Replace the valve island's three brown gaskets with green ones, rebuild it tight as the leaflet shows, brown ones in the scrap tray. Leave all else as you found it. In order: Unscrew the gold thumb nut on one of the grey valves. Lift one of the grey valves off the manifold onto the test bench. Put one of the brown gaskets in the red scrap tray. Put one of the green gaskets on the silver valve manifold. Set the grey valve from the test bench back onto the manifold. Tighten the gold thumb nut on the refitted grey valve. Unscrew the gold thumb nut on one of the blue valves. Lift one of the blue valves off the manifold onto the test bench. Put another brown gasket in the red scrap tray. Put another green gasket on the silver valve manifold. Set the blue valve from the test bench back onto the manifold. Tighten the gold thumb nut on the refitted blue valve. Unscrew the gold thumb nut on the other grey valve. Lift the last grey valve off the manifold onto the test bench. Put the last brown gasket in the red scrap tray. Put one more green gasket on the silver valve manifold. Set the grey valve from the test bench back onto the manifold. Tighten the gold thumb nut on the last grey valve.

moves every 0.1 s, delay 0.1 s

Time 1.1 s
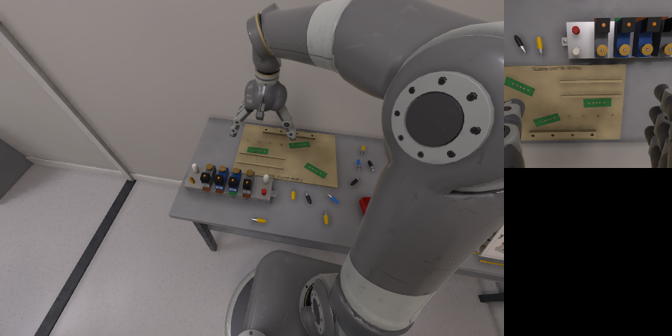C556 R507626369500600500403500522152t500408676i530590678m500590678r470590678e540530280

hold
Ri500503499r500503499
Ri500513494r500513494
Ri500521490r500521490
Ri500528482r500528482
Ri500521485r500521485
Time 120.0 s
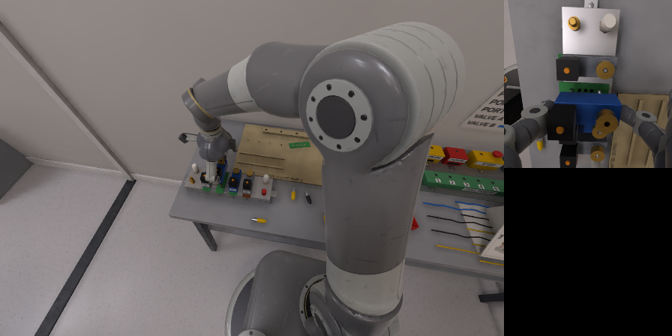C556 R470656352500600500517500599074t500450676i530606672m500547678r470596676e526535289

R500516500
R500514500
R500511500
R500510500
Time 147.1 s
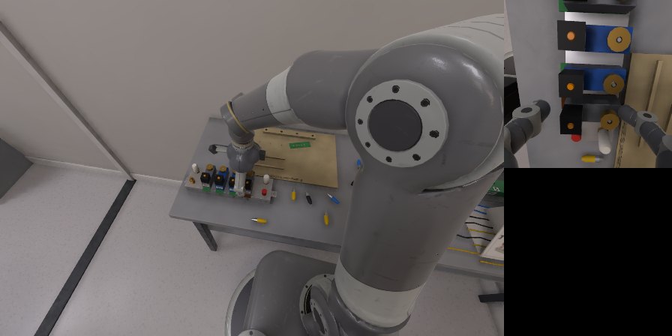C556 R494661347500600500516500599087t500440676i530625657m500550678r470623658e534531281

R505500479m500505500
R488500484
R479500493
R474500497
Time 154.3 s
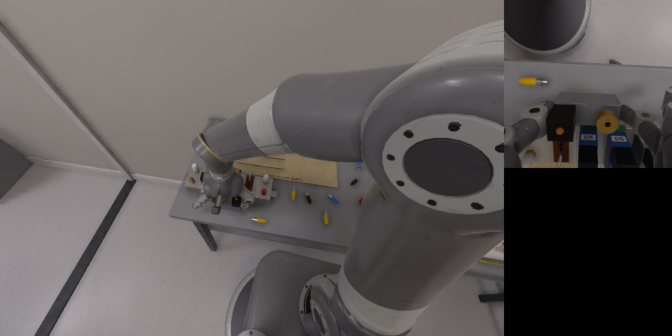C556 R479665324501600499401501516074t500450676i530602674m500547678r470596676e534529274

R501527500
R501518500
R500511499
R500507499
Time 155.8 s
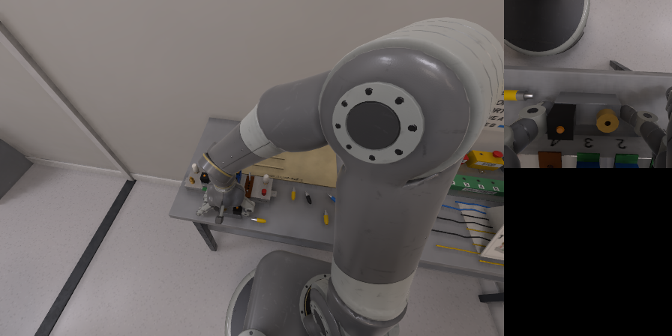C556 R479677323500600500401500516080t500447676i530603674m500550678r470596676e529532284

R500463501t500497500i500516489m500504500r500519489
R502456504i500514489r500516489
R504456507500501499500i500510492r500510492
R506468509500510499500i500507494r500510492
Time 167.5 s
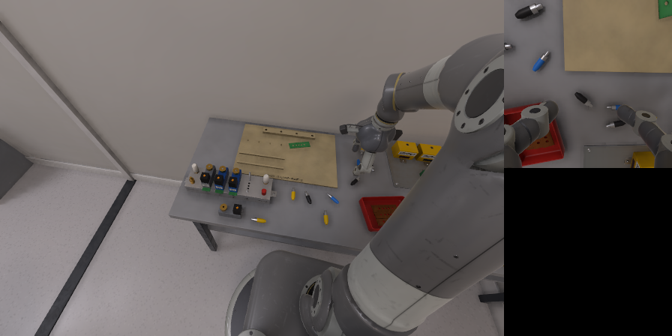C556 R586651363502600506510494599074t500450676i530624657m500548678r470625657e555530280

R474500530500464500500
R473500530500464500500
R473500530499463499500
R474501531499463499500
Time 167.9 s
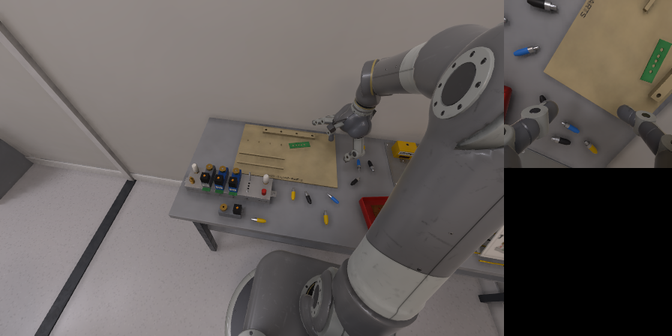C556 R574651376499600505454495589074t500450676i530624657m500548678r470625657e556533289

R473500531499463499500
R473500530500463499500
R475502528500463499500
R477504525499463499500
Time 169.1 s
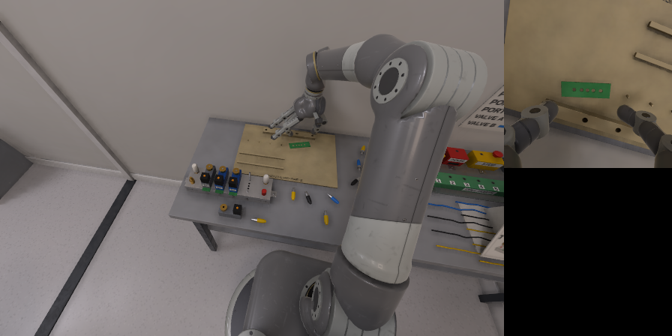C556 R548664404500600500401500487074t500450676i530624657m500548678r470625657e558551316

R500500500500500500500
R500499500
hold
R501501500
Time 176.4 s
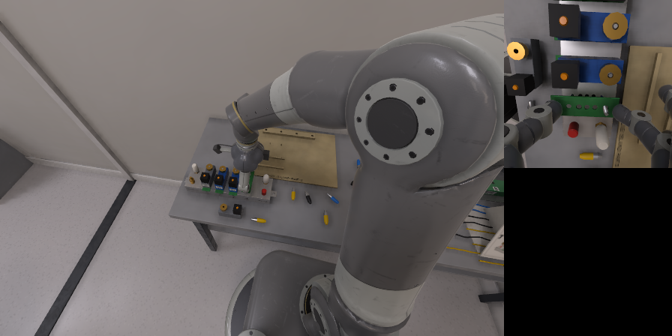C556 R495663348500600500517500599063t500455676i530594676m500542678r470608671e534531283

R500513500
R500511500
R500508500
R500504500
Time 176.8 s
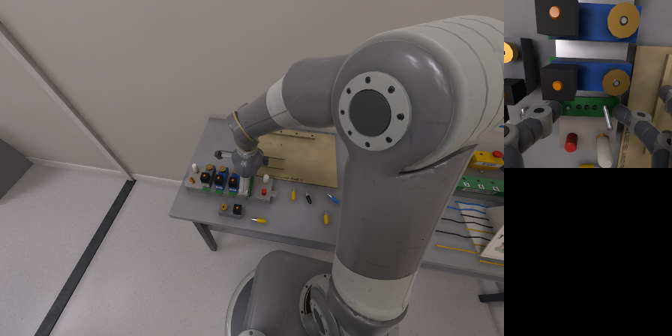C556 R495670348500600500517500599063t500455676i530594676m500542678r470608671e532533287

hold
hold
hold
Rt500505499i500508496m500492498r500504497
Rt500494500i500520489m500505500r500510493
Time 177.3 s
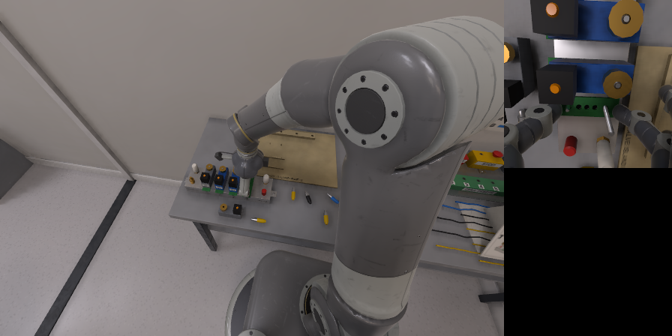C556 R495671348500600500517500599063t500455676i530595676m500542678r470608670e532533287

R500499500t500487500i500520489m500514500
R500493499t500485500i500520487m500516500r500516487
R500485499t500489500i500514489m500512500
R501472500t500495500
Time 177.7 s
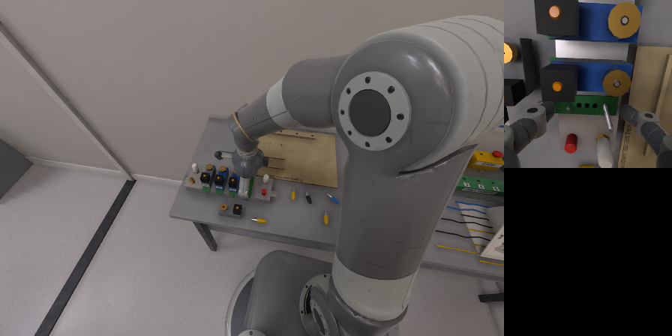C556 R495669347500600500517500599087t500444676i530617663m500554678r470618663e532533286

R500462500500499500500i500505495m500501500
R498463498500498500500
R497471495500495500500
R494482492499485500500
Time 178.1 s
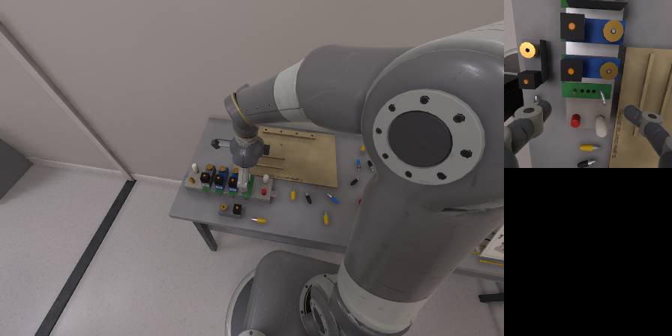C556 R494654347500600501514499599092t500442676i530624657m500557678r470623659e535529277

R492492488499474500500
R490498485500467499500
R487500482500463500500
R486500480500462500500
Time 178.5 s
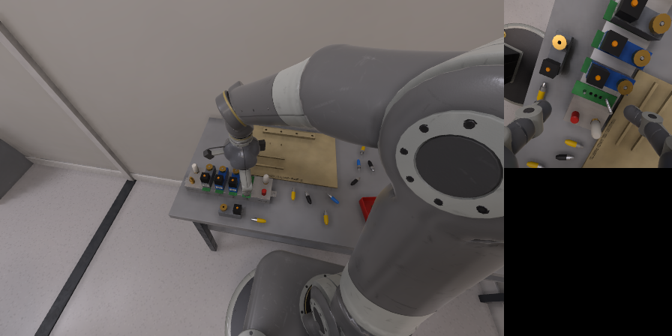C556 R490651341500600500472500596092t500442676i530624657m500556678r470623659e536528272

R486500480500462500500
R487500480499462500500
R487500481499462500500
R489502483500463500500
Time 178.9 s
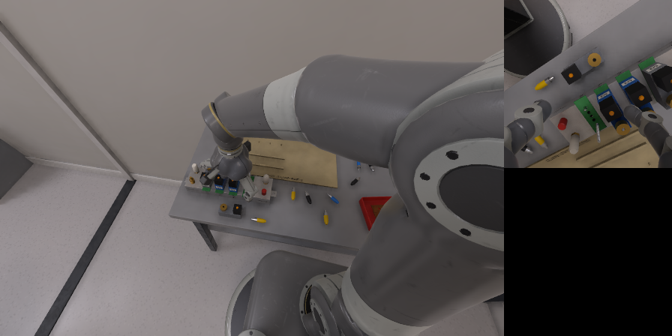C556 R484651332500600500423500564092t500442676i530624657m500557678r470623659e537527268

R490505484500465500500
R491510486499472500500
R493514489499482500500
R496516493500492500500
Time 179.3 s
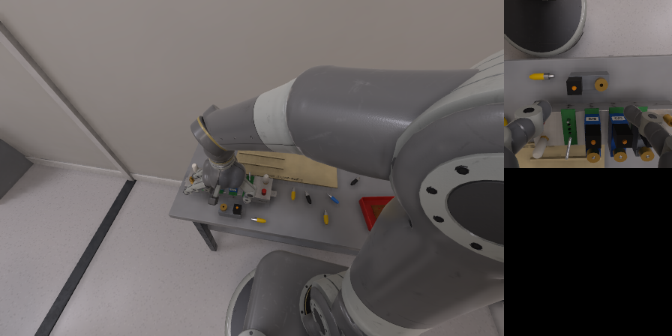C556 R480654325500600500402500521092t500442676i530624657m500557678r470623659e536527267

R498514496
R499508498500500500500
hold
hold
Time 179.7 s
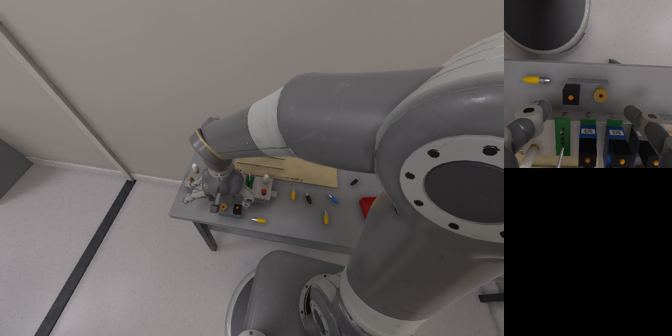C556 R479659323500600500401500516092t500442676i530624657m500556678r470623659e534528270

hold
R500505500t500503500m500497500r500502498
R500512500i500499501m500495500r500501499
R500523501i500501500m500497500r500502498
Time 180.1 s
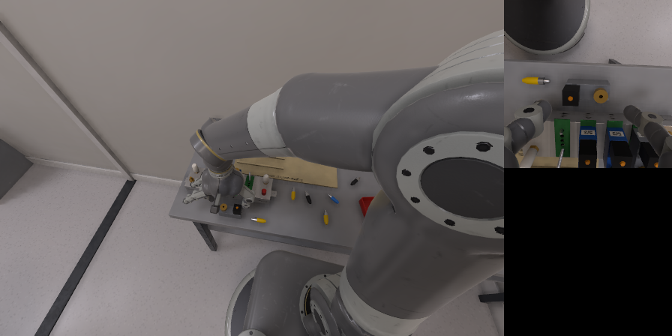C556 R479660324500600500401500517090t500442676i530624657m500555678r470623659e534528271

R500531501t500503500i500499501m500495500r500501499
R500531500t500501500i500501500m500501500r500503497
R500526500500499501500m500501500
R500519500
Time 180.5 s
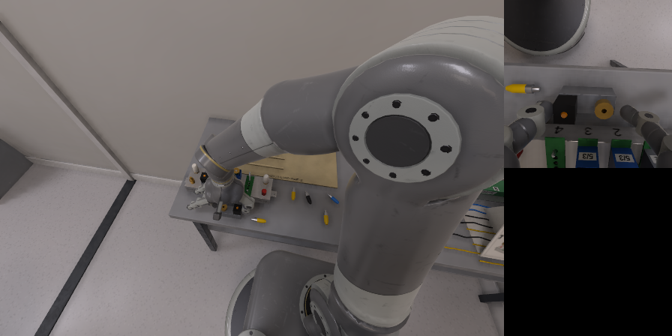C556 R479673324501600500401501516084t500445676i530625657m500552678r470622659e531531280

R500513500
R500507499
hold
hold
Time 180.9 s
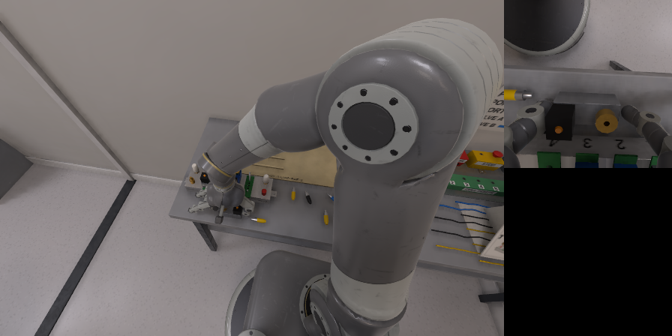C556 R479678324500600500401500516086t500445676i530625656m500553678r470622659e528533285

hold
Rt500508500m500492500r500503497
Rt500501500i500499501m500498500
Rt500506499i500496503m500490499r500501499
Rt500499500i500499500m500495500r500503497
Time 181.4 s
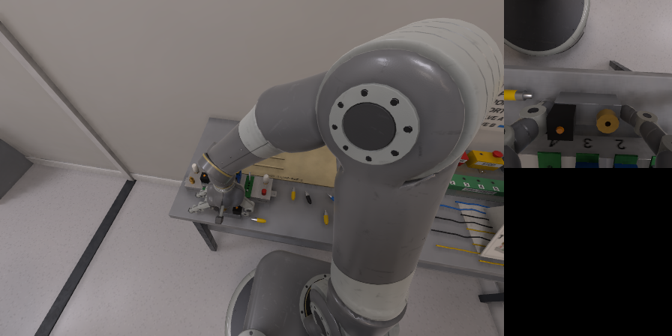C556 R479678324500600500401500516079t500447676i530625657m500550678r470622660e528533285

Rm500499500
Rt500505500i500501500m500492500r500502498
Rt500512499i500497503m500484498r500499501
Rt500517498i500493506m500477496r500495504
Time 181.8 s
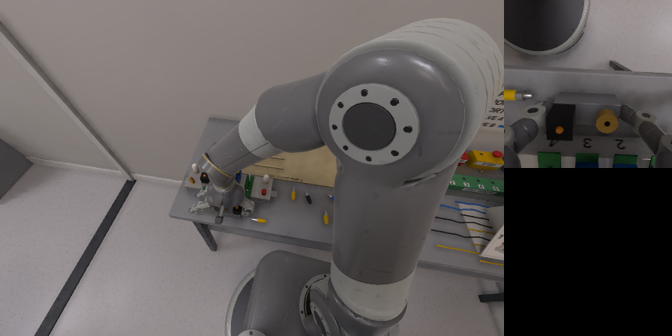C556 R479678324500600500401500516077t500448676i530624657m500548678r470620661e528533285

Ri500493506r500493506
Rt500517498i500492506m500476496r500492506
Ri500492506r500493505
Ri500492506r500495504
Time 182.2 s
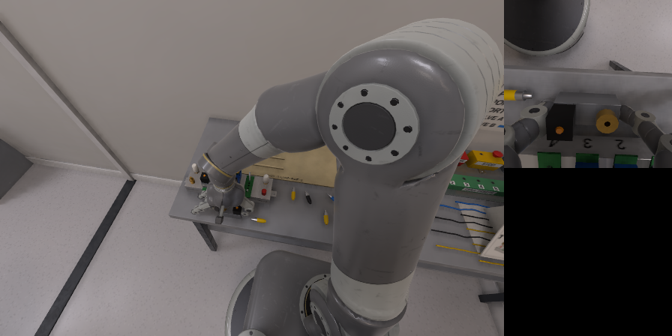C556 R479678324500600500401500516074t500449676i530616664m500547678r470612668e528533285

R500498500i500492505
R500492500i500492505
R500484500i500492505
R500472501i500492505r500499500
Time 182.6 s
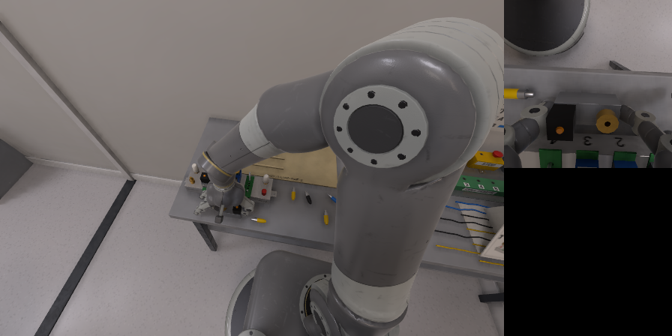C556 R479676323500600500401500516074t500449676i530606671m500547678r470608670e529532284

R501461501
R501455501r500498501
R502456502500502499500r500495503
R505465507500508499500r500494504
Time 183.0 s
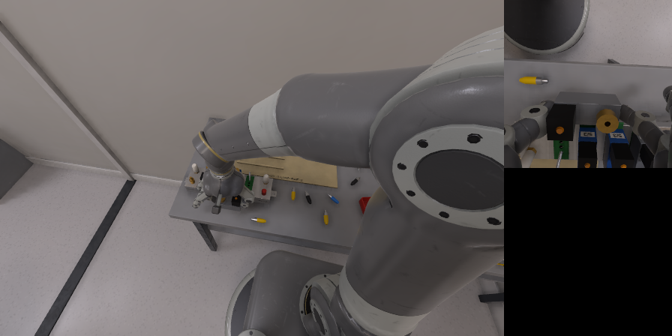C556 R479659324499600500401499516074t500450676i530599675m500547678r470607671e534528272

R508476512499515500500
R509486514499524500500
R508492513500530500500r500500499
R509495514500532499500
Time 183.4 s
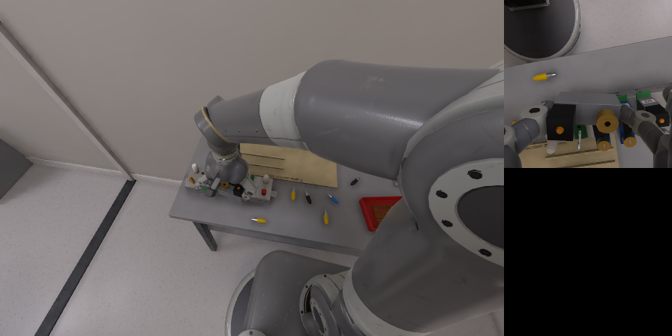C556 R482649329500600500410500544074t500450676i530599675m500547678r470601674e537527266

R511497515500533499500
R512499517500533500500r500496502
R512499518500532500500r500494503
R512499517500531500500
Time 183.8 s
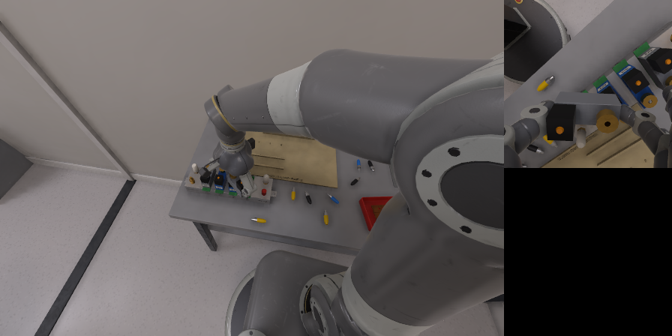C556 R487648336500600500443500582074t500450676i530599675m500547678r470600674e537527268

R512500517501532500500
R512500517501532500500
R511500516500531500500
R508501513500527500500
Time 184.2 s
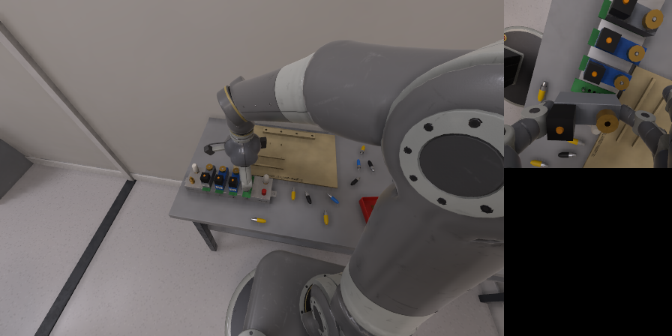C556 R492649344500600500489500599074t500450676i530599675m500547678r470596676e537528272

R506503509500522500500
R505508505500512500500
R503510504501503500500
R501507502
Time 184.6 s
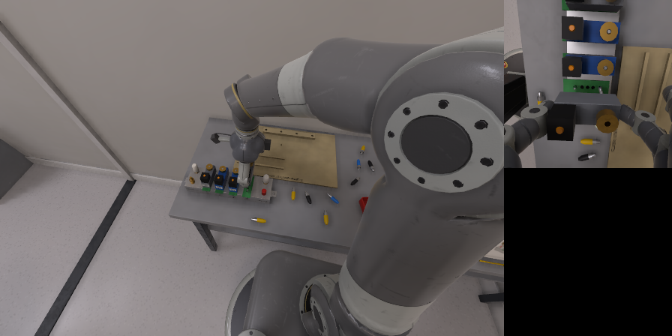C556 R495651348500600500516500599074t500450676i530599675m500547678r470596676e537529276

hold
hold
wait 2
R500500500
R500502500
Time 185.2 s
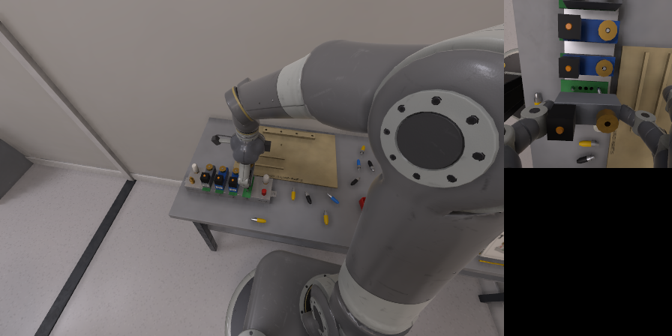C556 R495653348500600500516500599074t500450676i530599675m500547678r470596676e536529277

R500503500
R500504500
R501504500
R501504500
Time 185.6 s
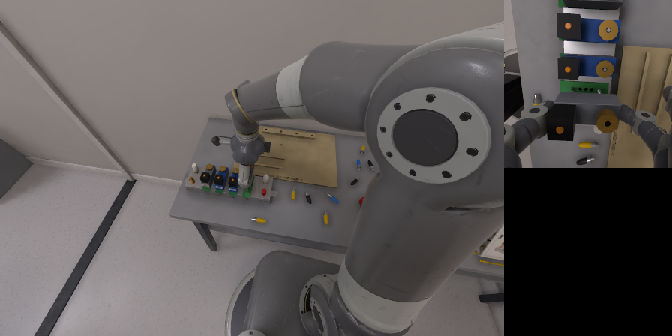C556 R495654348500600500516500599074t500450676i530599675m500547678r470596676e536529278

R500503500
hold
hold
hold
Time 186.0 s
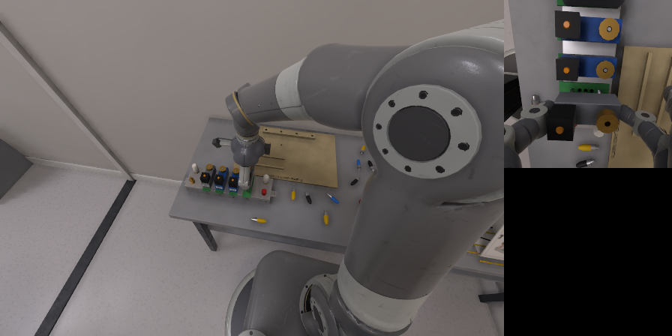C556 R495656348500600500516500599074t500450676i530599675m500547678r470596676e536529278

R500506500
R500512500
R500515500
R500515499
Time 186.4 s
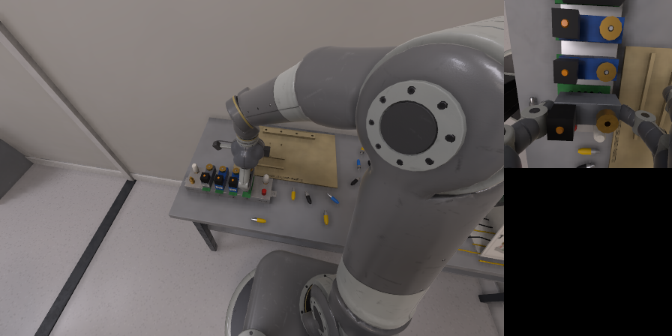C556 R495659348500600500516500599074t500450676i530599675m500547678r470596676e535530280

R500512499
R500510500
R501509500e495503504
R501509500
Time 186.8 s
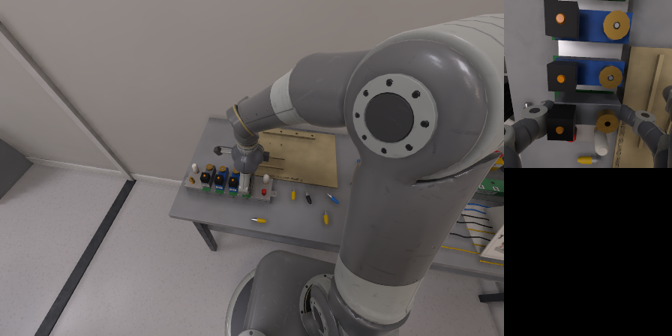C556 R495665348500600500516500599074t500450676i530599675m500547678r470596676e534531284

R500505499
hold
hold
hold
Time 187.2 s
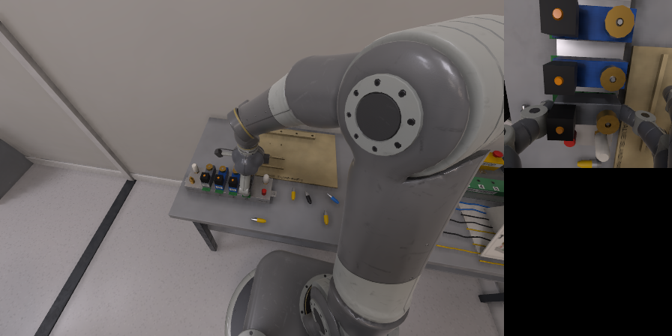C556 R495667348500600500516500599074t500450676i530599675m500547678r470596676e533532285

R500500500t500512499m500482497r500499500
Rt500504500m500494500
Rt500499500m500501500r500501500
R500499500t500498500m500502500r500501500
R500494501t500497500m500503500
R500488502t500496500m500504500
R501486501t500491500i500512492m500509500r500514492
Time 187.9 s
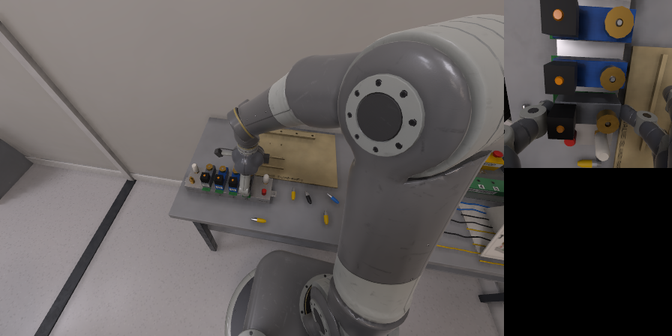C556 R495666348500600500516500599079t500447676i530599675m500549678r470596676e533532284

R501488501i500519488m500507500r500520488
R500493501t500495500i500520487r500521487
R500498501t500499500i500515489r500516489
Rr500510492
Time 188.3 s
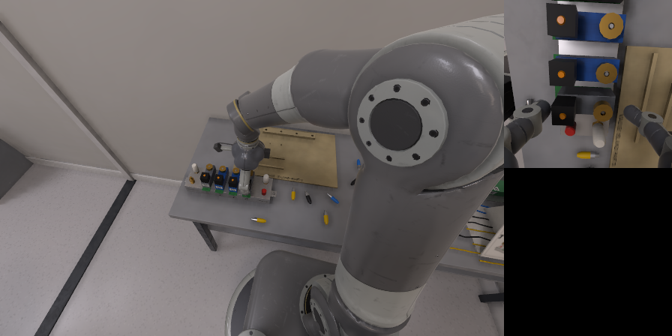C556 R495661349500600501516500599093t500440676i530616665m500557678r470613666e534531281

Ri500505496r500506494
R498500498i500504496
R487500492r500505496
R478500485r500505496
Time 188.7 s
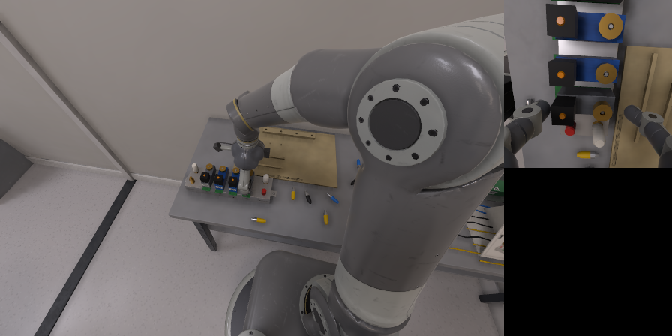C556 R495661348500600500516500599094t500440676i530623659m500557678r470620661e534531281

R488500481i500501499
R505499481
R517499486
R523500488
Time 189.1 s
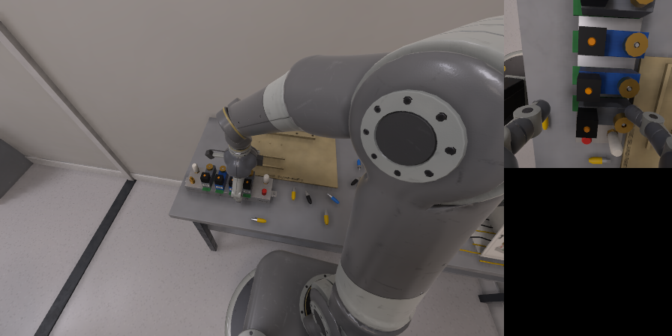C556 R490661341500600501515499599098t500440676i530625657m500561678r470624658e534529277

R521500484m500487500
R512500482m500481501
R509500499m500477501
R509500520m500479501
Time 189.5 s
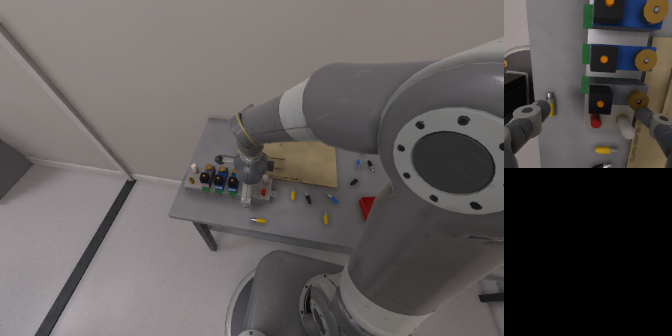C556 R497661336500600501516499599104t500441676i530625657m500568677r470624657e536528272

R499500532m500489500
R483500530m500502500
R472500510m500507500
R473500491m500508500
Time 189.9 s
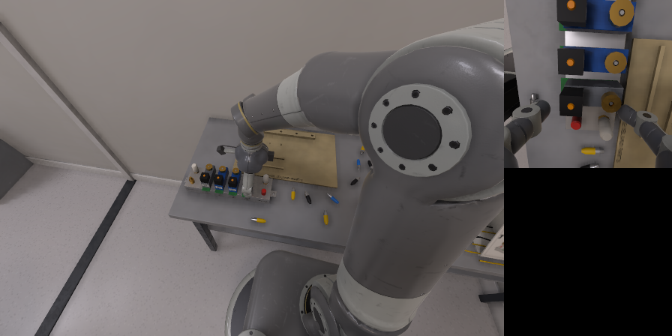C556 R496661347500600500516500599086t500440676i530625657m500549678r470625657e534530280

R489499481m500505500
R505500480
R516500485
R523500488
